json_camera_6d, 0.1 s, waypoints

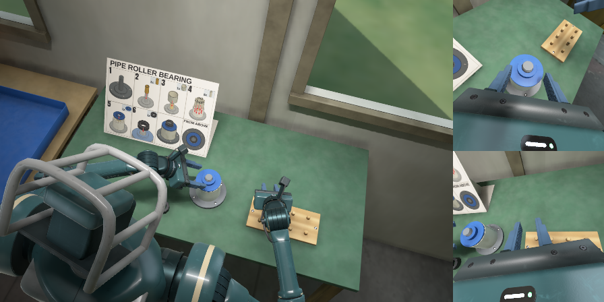R 141 120 1252, 1 -33 95, 99 10 3, 28. L -90 85 1296, 71 24 67, 22 82 -53, 66. Base. Camera 1262, 7 -55 -83
{"right": {"position": [0.141, 0.120, 1.252], "rotation": [0.102, -0.940, -0.325, 0.995, 0.099, 0.026], "gripper": 0.028}, "left": {"position": [-0.090, 0.085, 1.296], "rotation": [0.672, -0.518, -0.530, 0.218, 0.822, -0.526], "gripper": 0.066}, "base": [0.000, 0.000, 0.000]}

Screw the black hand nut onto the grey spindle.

{"right": {"position": [0.141, 0.119, 1.252], "rotation": [0.102, -0.940, -0.325, 0.995, 0.099, 0.026], "gripper": 0.028}, "left": {"position": [-0.153, 0.120, 1.301], "rotation": [0.858, -0.485, -0.168, 0.341, 0.783, -0.521], "gripper": 0.066}, "base": [0.000, 0.000, -0.001]}
